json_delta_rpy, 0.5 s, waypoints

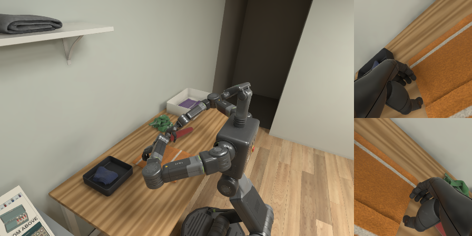R 493 -124 95, -8 -1 -100, 100 1 -8, 41, tips 15 18 125, 21 75 126, 4 75 125, -12 75 121, -27 77 109. L 489 134 94, -8 0 -100, -100 -1 8, 41, tips 15 -19 124, 21 -75 125, 4 -75 125, -13 -76 122, -28 -77 109. Base. Camera -153 1007 1052, 41 -76 -50, -87 -50 5

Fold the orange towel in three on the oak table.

{"right": {"position": {"x": 106.1, "y": 1.3, "z": -37.2}, "rotation": {"roll": 0.4, "pitch": -5.4, "yaw": 0.0}, "thumb": {"thumb_x": -0.2, "thumb_y": 0.1, "thumb_z": -0.1}, "middle": {"middle_x": 0.0, "middle_y": -0.1, "middle_z": 0.0}, "ring": {"ring_x": 0.0, "ring_y": 0.3, "ring_z": 0.0}, "little": {"little_x": 0.1, "little_y": 0.7, "little_z": 0.0}}, "left": {"position": {"x": 106.6, "y": 2.0, "z": -37.7}, "rotation": {"roll": 0.2, "pitch": -5.4, "yaw": 0.1}, "thumb": {"thumb_x": 0.1, "thumb_y": 0.3, "thumb_z": 0.0}, "index": {"index_x": 0.0, "index_y": -0.1, "index_z": 0.0}, "middle": {"middle_x": 0.1, "middle_y": -0.2, "middle_z": 0.0}, "ring": {"ring_x": 0.0, "ring_y": -0.3, "ring_z": 0.0}, "little": {"little_x": 0.1, "little_y": -0.7, "little_z": 0.0}}, "base": {"forward": 0.0, "left": 0.1, "turn_left": 0.0}}
